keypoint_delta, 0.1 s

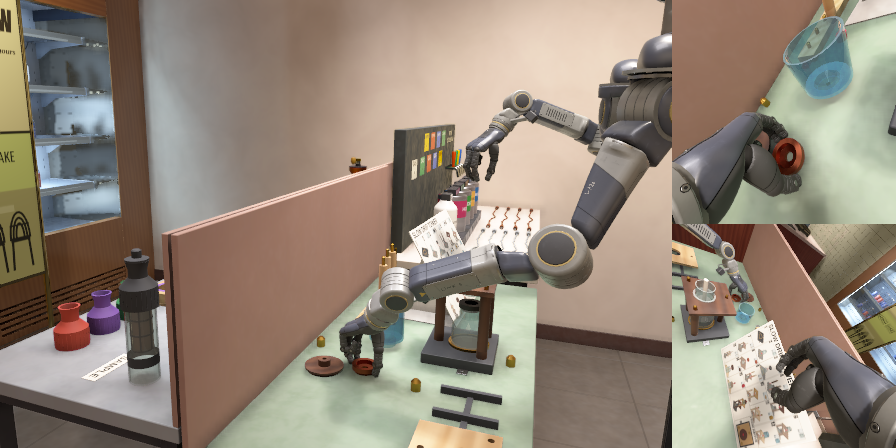R 419 175 1501, -1 100 0, -94 -1 -33, 26, tips 15 27 125, 24 67 126, 6 68 126, -10 40 66, -22 39 59. L 70 542 1071, 0 100 0, 57 0 -82, 61, tips 15 -10 124, 23 -86 125, 6 -85 125, -10 -40 65, -21 -39 59. Base. Camera 559, 0 21 98, 100 -1 0

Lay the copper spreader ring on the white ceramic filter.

R500500500504500501496500498t500500500i500500500m500500500r500500500l500500500 L500500500496500507505500494t500497500i500504500m500504500r500500501l501500500 B500500500
